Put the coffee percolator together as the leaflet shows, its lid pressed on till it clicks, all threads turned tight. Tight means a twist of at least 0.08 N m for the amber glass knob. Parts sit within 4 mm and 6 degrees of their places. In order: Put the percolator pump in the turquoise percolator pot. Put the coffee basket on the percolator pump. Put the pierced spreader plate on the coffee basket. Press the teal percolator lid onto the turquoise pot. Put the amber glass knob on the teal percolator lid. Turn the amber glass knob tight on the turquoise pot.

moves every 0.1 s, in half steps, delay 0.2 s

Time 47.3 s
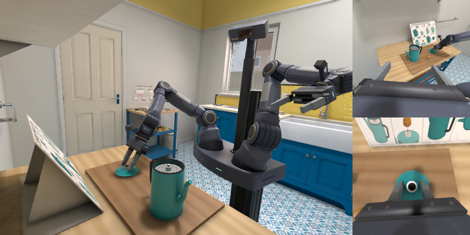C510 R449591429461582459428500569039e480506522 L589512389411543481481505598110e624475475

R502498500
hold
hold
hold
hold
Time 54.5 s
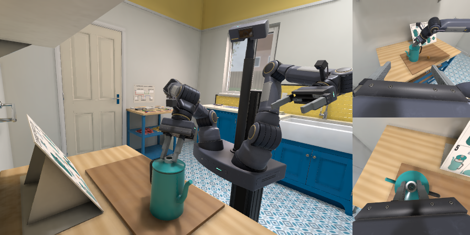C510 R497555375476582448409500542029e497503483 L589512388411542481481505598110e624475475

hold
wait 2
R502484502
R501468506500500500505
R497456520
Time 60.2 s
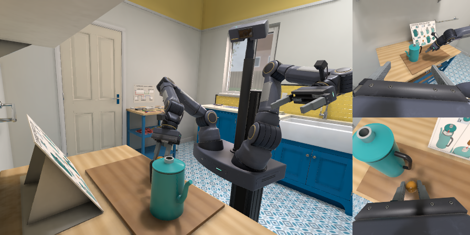C510 R489567405483584448405500531031e486500510 L589512389411543481481505598110e624475475

R521406439498474500500
R523420429500474500500
R524436421500474500500
R526466419500476502500
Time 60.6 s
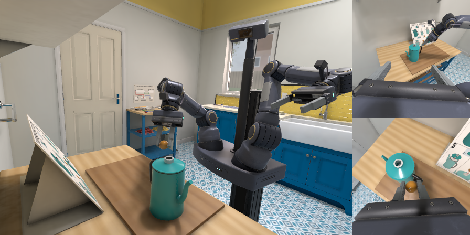C510 R493547391494584446401500512031e488502501 L589512389412543481481505598110e624475475

R524486423498480502500
R518506446498488502500
R509514473498494500500
R503518492
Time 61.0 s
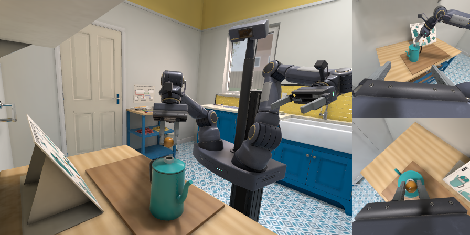C510 R497543377501584446400500499031e491507487 L589512388412543481481505598110e624475475

R500516502
R501510504
hold
R502498502
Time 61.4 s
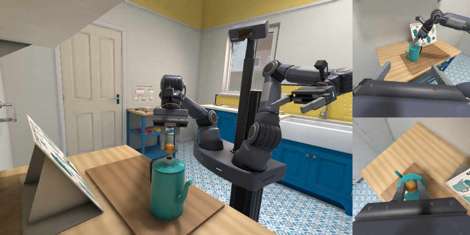C510 R498547375502584445400500497031e492509484 L589512389411543481481505598110e624475475

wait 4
R501498504
hold
hold
R502498502
hold
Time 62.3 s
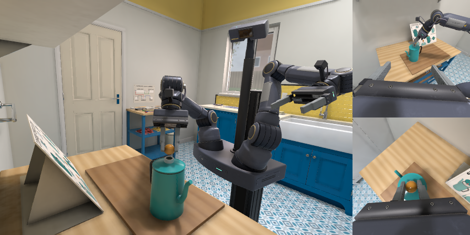C510 R498548375502584445400500497031e492510484 L589512389411543481481505598110e624475475

hold
R502504502
R502510502
R502512502500500502500
R502510502
R502510502
R502508502
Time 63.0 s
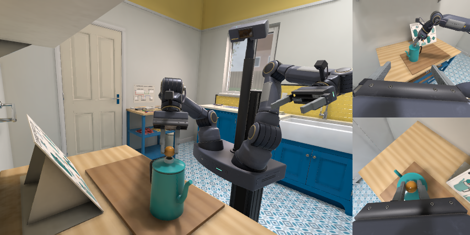C510 R498549375502584445400500497031e491510484 L589512389411543481481505598110e624475475

R502504502
R502502502
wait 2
R502502502500510500500
R500502502500520500500
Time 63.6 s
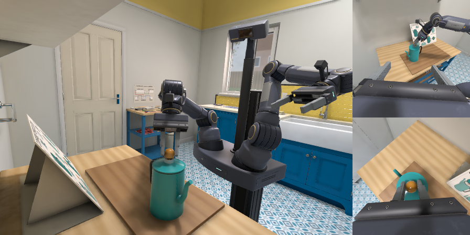C510 R498551375501584445400500497031e491511485 L589512389411543481481505598110e624475475

R500502502500528500500
R500502502500534500500
R500502502500538500500
R500502502500536500500
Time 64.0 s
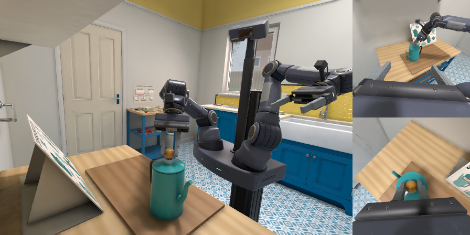C510 R497551375495583445400500509031e492508484 L589512389411543481481505598110e624475475

R500502502500536500500
R499502504500536500500
R499502504500538500500
R499502504500538500500
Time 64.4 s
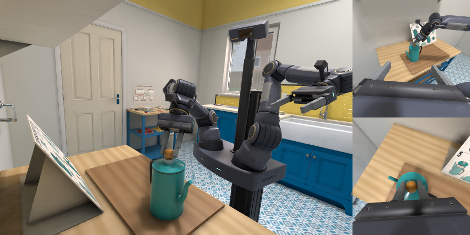C510 R497551375479583449407500538031e499502482 L589512389411543481481505598110e624475475

R499502504500536500500
R499502504500536500500
R499502504500532500500
R500502502500526500500
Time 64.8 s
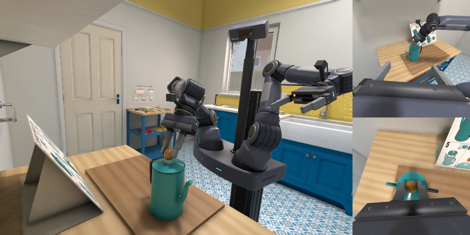C510 R496551375466583456421500561031e505500477 L589512389411543481481505598110e624475475

R502502502500514500500
R502502502500506500500
hold
hold
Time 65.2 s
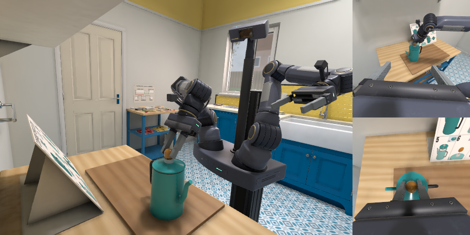C510 R496551375460583462431500572031e508500475 L589512389411542481481505598110e624475475

R502502502500500500510
hold
hold
hold
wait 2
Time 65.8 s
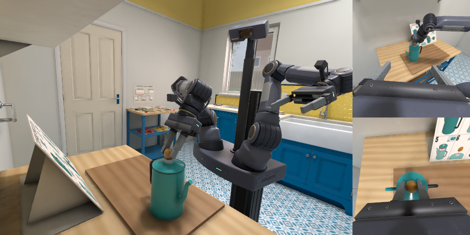C510 R496551375460583462431500572031e508500475 L589512389411542481481505598110e624475475

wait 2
R505488505498496500500 L491502503498502498460
R508476510496490501500 L478506500497506493460
R511462518492482501500 L457510501495514485460
R509456528489474502493 L441514498494518479500
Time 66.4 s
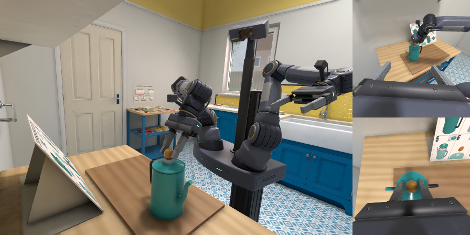C510 R497551375460583462430500572041e508500475 L588512388412543481482505598110e624475475

R493464541487468502500 L430518496492520476460
R475480552487466502500 L424520495490522474461
R457496560487466502500 L421520496488524474500
R450502564486464502500 L421522496488524474500
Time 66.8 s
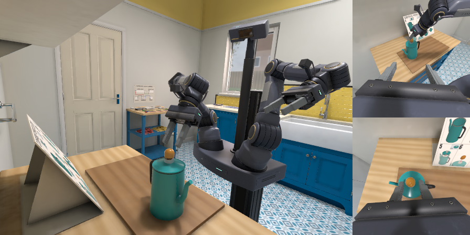C510 R498543380467580449419503558041e502495487 L577515387417554490495511599071e624473471

R448506564486464502500 L424520495490524474500
R451510562487464502500 L424520493490524474500
R458518556487466502500e444548586 L426520491490522474500
R463528548486464502500 L424520491490522474500
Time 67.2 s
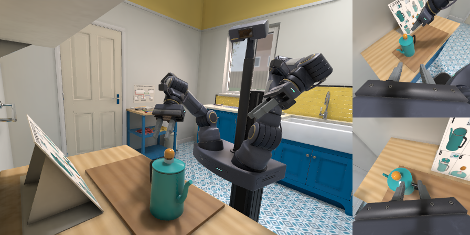C510 R486544395482573433406506532034e488496514 L558520386430571500518518597047e624469458

R474540534486464502500 L426520491490522474500
R484552524485466504500 L426520491491524472500
R496564511485466504500 L428520492490524474500
R504572501487466502500 L429518490490524474500
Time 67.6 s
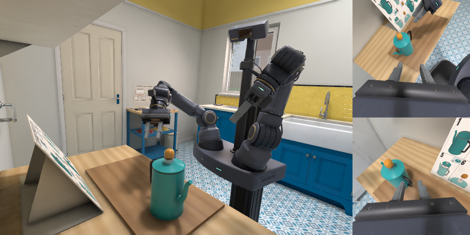C510 R479551404500565424400507506034e476512527 L541525384446584505538519591047e621467439

R507568495489472502500 L427518489490524474500
R510556492491480503500 L425516487490524476500
R508536487496488501500 L429516488488522476500
R507522485 L427516489488522474500
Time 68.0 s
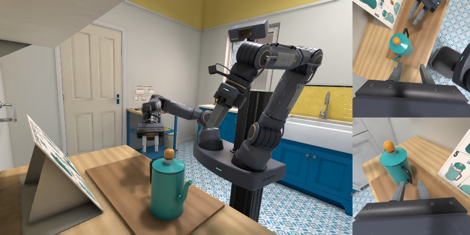C510 R479565404515558420401504484034e470532529 L525529381465593508557515581047e616473406

R504510489 L423518489488524474500
L427518487488524474500
L431516490490522476500e372554464
L441516492492520478500
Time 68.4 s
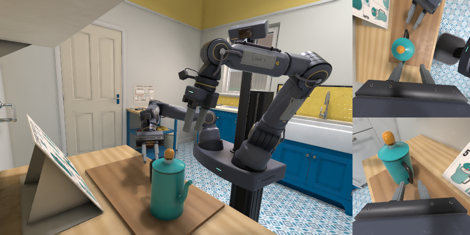C510 R480569401518557420402504480034e469535526 L509533378484599505572508569047e592485386

L458520495493514484500
L476524498495508491500
R504498503 L492524499
L500522500
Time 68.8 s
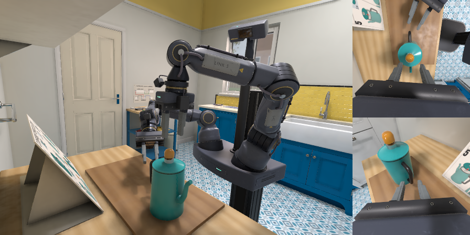C510 R480569401518557420402504481034e469535526 L498537377499600501581500559047e575493385

hold
hold
L502500500
L502500500
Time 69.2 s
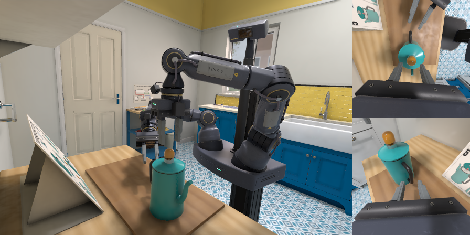C510 R480569401518557420402504481034e469535526 L497541377500600500581500558047e575493384

hold
L502498502
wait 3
L504496503
hold
hold
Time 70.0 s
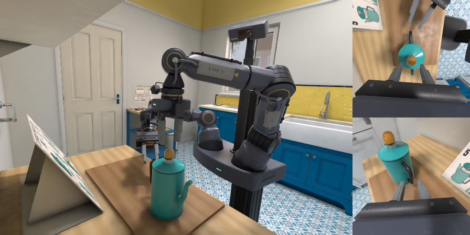C510 R480569401518557420402504481034e469535526 L497541377500600500581500558047e575493384

hold
R504506489 L502512502
R506514475 L501524504
R508524463500498500500 L502536502
R511528459 L502542502
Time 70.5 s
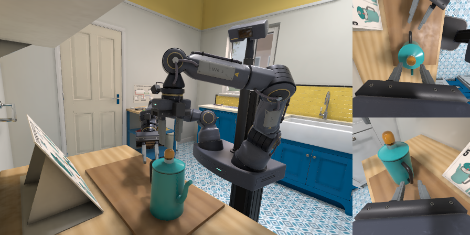C510 R481570400518557420402504481034e469535525 L497542377500600500581500558047e575493384

R510524467 L504536503e498514487
R508514479 L504524503500496500500
R504508490 L502512502498474500500
L500502502498448500500
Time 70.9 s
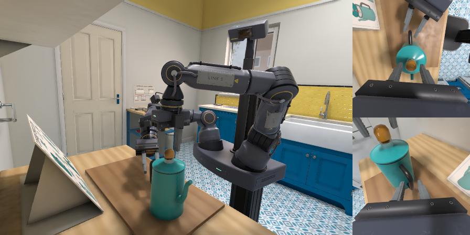C510 R482576392519558420402504480034e469539516 L498551377500600501581500559047e576495382

L502498502500424500500
L502498500500410500500e497492508
R502498500 L502498500500414500500
L502498502500434500500
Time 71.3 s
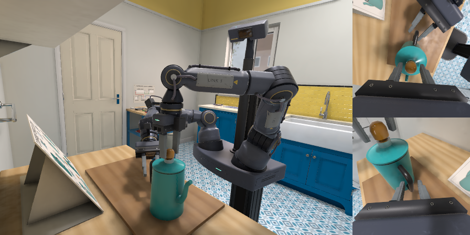C510 R483576391519557420402504480034e469539516 L498552377500600500549500587047e576493384

L502498502500460502500
hold
L502498502500498500500
R502498502500500500466 L502500502500500500481
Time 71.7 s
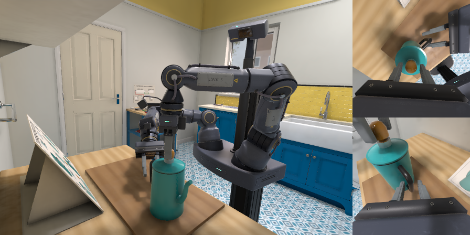C510 R483577391519557420402504480034e469539516 L497552377500600500512500599047e576492385

hold
L502498500
hold
hold
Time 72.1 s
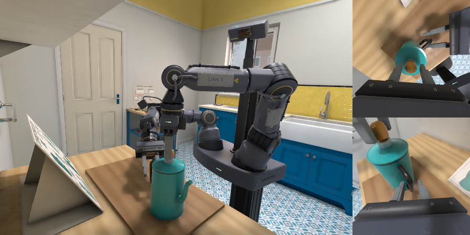C510 R483576391519558420402504480031e469539516 L498552377500600500511500599047e576492385

hold
hold
hold
L502498502500530500496
L502500502500560500500e496514489
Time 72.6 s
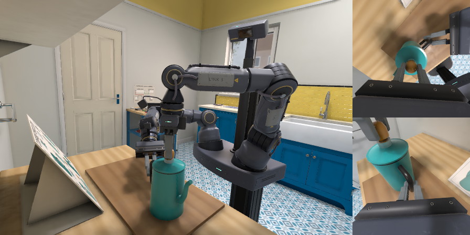C510 R483576391519558420402504480012e469539516 L498552377500600500511500599031e576492385

L502500502500584500500
L502500502500600500500
L502500502500606500500e497520483
L502500502500608500500
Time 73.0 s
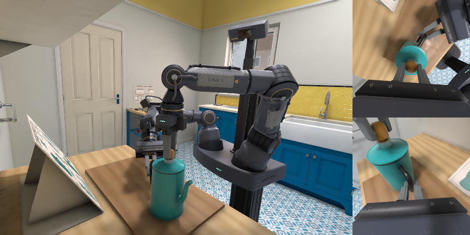C510 R483576391519558420402504480012e469539516 L497552377500600500554500584031e576494383

L502500502500608500500e495522483
L502500502500610500500
L502500502500610500500e495522483
L501500504500610500500
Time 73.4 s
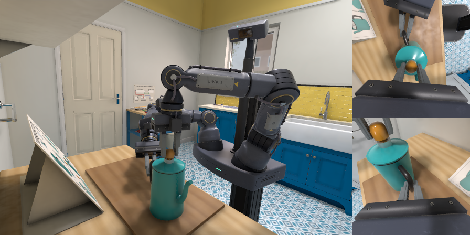C510 R483576391519558420402504480012e469539516 L497552377500600500598500520031e576498380

L502500502500608500500
L502500502500608500500e494522487
L502500502500606500500
L502500502500608500500e494522487
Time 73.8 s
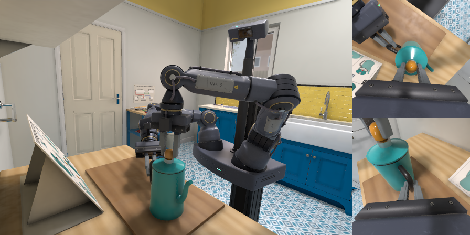C510 R483576391519558420402504480012e469539516 L497552377500600500588500452031e576500378

L501500504500610500500
L501500504500608500500e494522487
L502500502500608500500
L502500502500608500500
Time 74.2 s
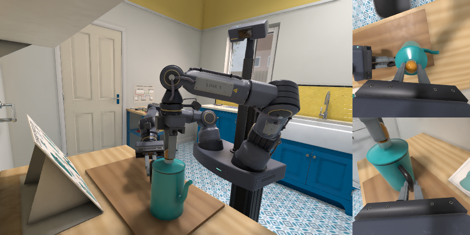C510 R483576391519558420402504480012e469539516 L497552377500600500518500402031e575505374

L502500502500608500500e493522491
L502500502500608500500e495514495
L502500502500608500500
L502500502500610500500
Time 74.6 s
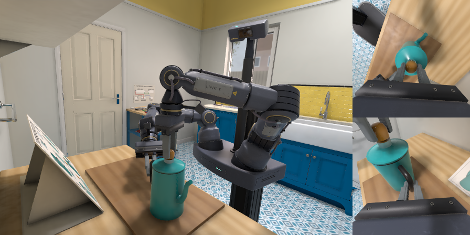C510 R483576391519558420402504480012e469539516 L497552377500600500443500418031e574509373

L502500502500610500500e498502500
L502500502500608500500
L502500502500610500500
L502500502500610500500e499496504
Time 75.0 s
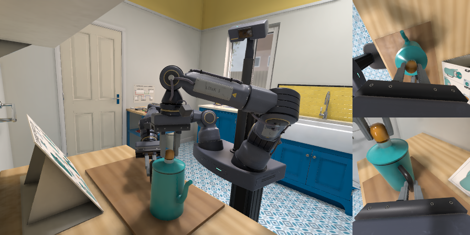C510 R483576391519558420402504480012e469539516 L497552377500600500401500483031e574509372

L502500502500610500500
L502500502500610500500
L502500502500610500500
L502500502500604500500e492520490
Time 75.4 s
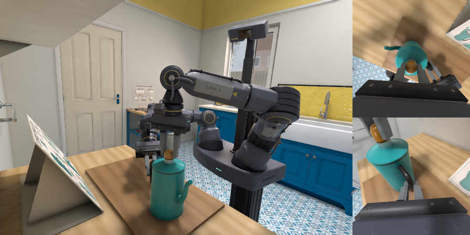C510 R483576391519558420402504480012e469539516 L497552377500600500413500550031e575508373

L502500502500592500500
L502500502500576500500
L502498502500544500500
L502498502500516500500
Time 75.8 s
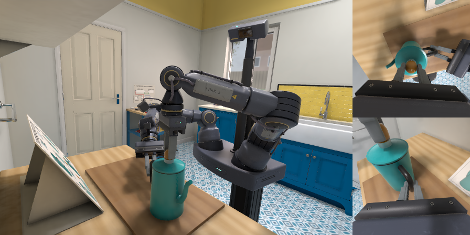C510 R483576391519558420402504480012e469539516 L498552377500600500477500597031e574512371

hold
hold
L502498502500500500510
hold
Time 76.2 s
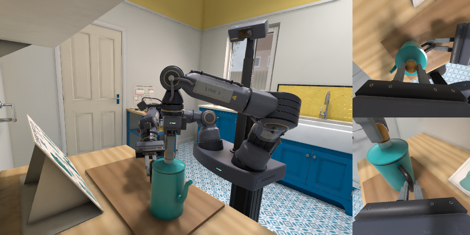C510 R483576391519558420402504480012e469539516 L498552377500600500490500600031e574512371

hold
hold
L502498502500494500500
L502500502500470500500
L502500502500442500500e497496504
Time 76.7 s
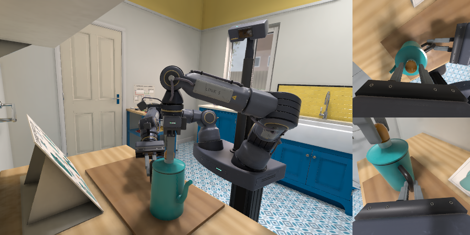C510 R483576391519558420402504480012e469539516 L498552377500600500490500600041e574512371

L501498504500416500500
L502498502500398500500e499488508
L500496502498390500500
L500498502500388500500e499486508
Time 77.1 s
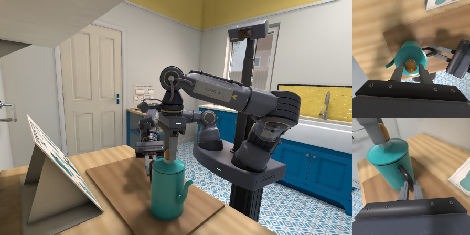C510 R483576391519558420402504480012e469539516 L497552377500600500446500584041e574509372

L500498502500390500500
L502500502500390500500
L502498502500388500500e498486510
L502498502500390500500
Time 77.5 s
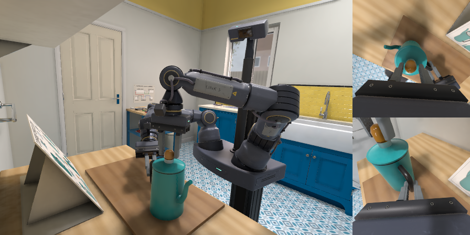C510 R483576391519558420402504480012e469539516 L497552377500600500404500529041e575507374

L500498500500388500500
L500498500500388500500e498486512
L502498500500388500500
L502500500500390500500
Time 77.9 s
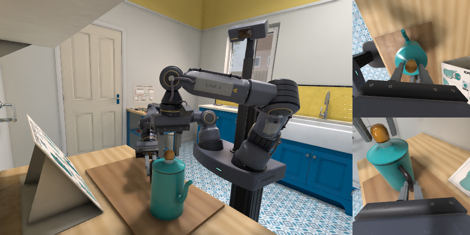C510 R483576391519558420402504480012e469539516 L497552377500600500413500451041e575503376

L502498502500390500500e498486512
L502498502500390500500
L502498500500390500500
L502498500500388500500e496486511
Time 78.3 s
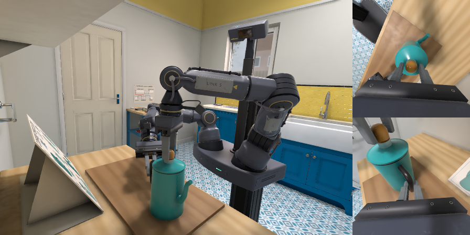C510 R483576391519558420402504480012e469539516 L497552377500600500476500403041e575499379

L502498502500390500500
L502500502500390500500
L502498502500390500500e496488513
L502496500500388500500
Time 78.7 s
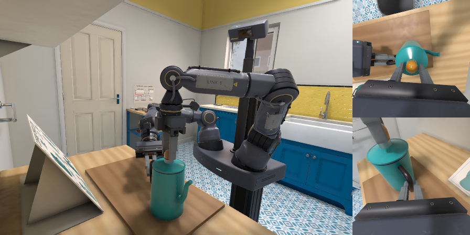C510 R483576391519558420402504480012e469539516 L497553377500600500561500421041e575495383

L502498500500388500500
L504498503500392500500e498490514
L504498503500390500500
L502498500500390500500
